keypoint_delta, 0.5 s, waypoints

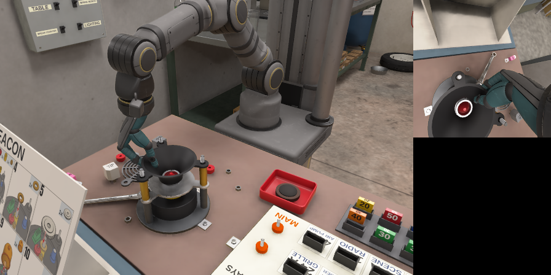R -116 361 492, 53 84 -8, -83 54 14, 0, tips 12 34 104, 20 43 106, 4 44 104. Base. Camera 470, -1 52 85, 100 2 0

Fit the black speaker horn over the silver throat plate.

R500501500513491498487508502t500489500i500511500m501511501 B500500500
